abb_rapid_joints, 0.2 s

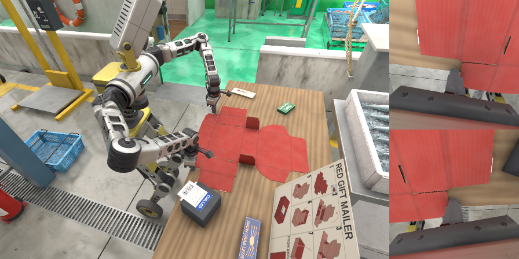R joints 99 49 -124 117 -97 63 60, 371 -205 12, 0 0 -100, 13 -99 0, 0. L joints 92 54 -115 117 -100 69 57, 374 221 12, 1 1 -100, -14 -99 -1, 0. Torso joints 376. Base. Camera 589 -733 811, -25 67 -70, 96 29 -6
T_ROB_R: MoveAbsJ [99.4,48.5,-124.3,116.8,-96.8,63.1,60.4], vmax, fine, tool0;
T_ROB_R: g_MoveTo 0.0;
T_ROB_L: MoveAbsJ [92.2,53.7,-115.3,116.6,-100.3,69.0,56.6], vmax, fine, tool0;
T_ROB_L: g_MoveTo 0.0;
Set_torso [376.3];
Set_base [0.0,0.0,0.0];

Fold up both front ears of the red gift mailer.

T_ROB_R: MoveAbsJ [98.3,48.1,-122.9,117.7,-98.8,63.4,62.7], vmax, fine, tool0;
T_ROB_L: MoveAbsJ [92.0,53.0,-115.1,117.5,-101.4,68.2,58.5], vmax, fine, tool0;
Set_torso [375.3];
Set_base [-0.1,0.0,0.0];
